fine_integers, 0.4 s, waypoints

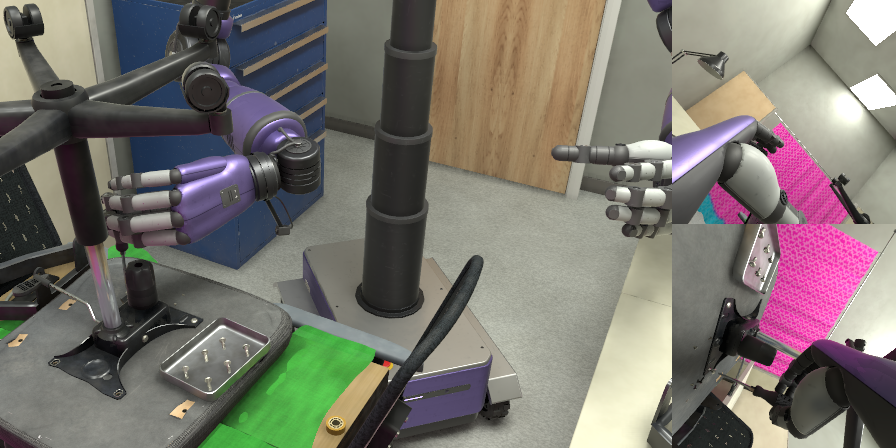R 443 -721 914, -45 -87 -19, 88 -47 10, 26, tips 27 55 217, 37 106 219, 8 109 219, -22 104 212, -48 107 191. L 754 12 1080, -18 -98 10, -96 15 -24, 168, tips 26 18 216, 37 -182 218, 7 -183 219, -22 -184 213, -49 -181 180. Camera 1647 -705 1605, -81 26 -52, 29 96 2
44328,-72114,91368,17456,9420,-13552,2634,2683,5532,21732,3690,10643,21918,761,10929,21878,-2176,10431,21239,-4830,10658,19088,75383,1225,108038,8739,-13577,13005,16800,2627,1847,21621,3685,-18234,21832,697,-18292,21926,-2193,-18398,21274,-4911,-18075,18002

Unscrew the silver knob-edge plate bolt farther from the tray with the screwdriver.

44179,-72059,90892,17441,9407,-13569,1157,2735,8326,20836,3594,8832,21314,721,10392,21697,-2076,10031,21139,-4845,10734,19092,75400,1215,108048,8739,-13584,13011,16800,2627,1847,21621,3685,-18233,21832,697,-18292,21925,-2193,-18398,21274,-4911,-18074,18002
